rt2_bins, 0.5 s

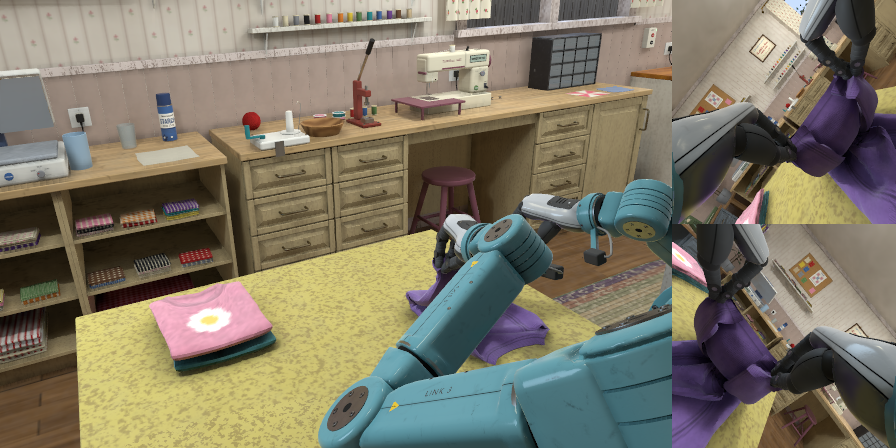R 577 -115 145, 54 0 -84, 81 28 52, 0, tips 16 39 125, 22 48 125, 6 49 125. L 577 41 144, 54 0 -84, -81 27 -52, 0, tips 15 -42 125, 21 -48 125, 6 -49 125. Base. Camera -50 536 547, 83 -40 -38, -45 -89 -5

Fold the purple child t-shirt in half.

0 127 128 126 128 126 128 255 128 128 128 128 128 128 128 128 128 127 128 126 128 126 128 255 128 128 128 128 128 128 128 128 128 128 128 128
